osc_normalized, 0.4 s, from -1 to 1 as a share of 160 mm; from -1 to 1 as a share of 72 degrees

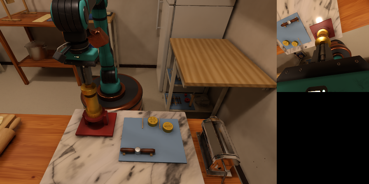R 700 0 292, 0 0 -100, -22 -98 0, 15. Camera 1192 154 628, -77 7 -64, 8 100 1

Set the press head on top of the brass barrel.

[0.003, 0.001, -0.104, 0.000, 0.000, 0.000, 0.99]
